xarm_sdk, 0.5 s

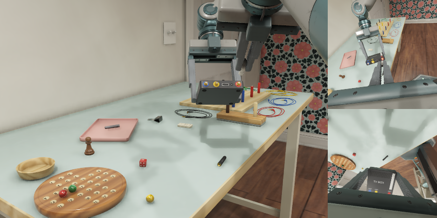R 388 -480 150, 19 62 -76, -96 27 -3, 99. L 391 -345 249, -26 -71 -66, -91 41 -8, 8. Camera 708 190 317, -26 -93 -26, -96 27 -2
right.set_servo_cartesian([387.6, -479.7, 150.3, -178.0, 40.2, -104.3])
right.set_gripper_position(660)
left.set_servo_cartesian([391.4, -344.8, 249.1, -172.8, -48.6, -119.9])
left.set_gripper_position(52)

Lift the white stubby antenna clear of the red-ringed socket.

right.set_servo_cartesian([405.3, -507.0, 129.2, -172.3, 29.7, -81.7])
right.set_gripper_position(533)
left.set_servo_cartesian([391.8, -343.7, 250.3, -172.8, -48.6, -120.0])
left.set_gripper_position(0)
